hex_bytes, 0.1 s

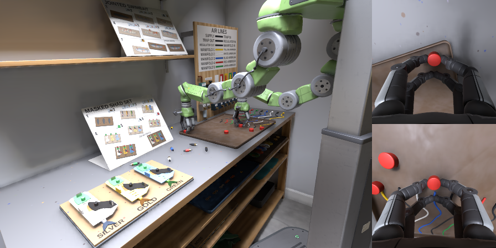R 340 415 1284, 0 100 0, -85 0 53, 20, tips 18 -18 146, 18 18 146, -18 6 142, -18 -6 142. L -12 415 1221, 0 100 0, -46 0 89, 20, tips 18 18 146, 18 -18 146, -18 -6 142, -18 6 142. Base. Camera 439, -2 29 96, 100 6 0

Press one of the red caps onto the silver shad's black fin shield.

80881476E800800800F5D8008008008008008008008008008008008007C17AC7488017FE773F53800800800800800800800800800800800800800800800
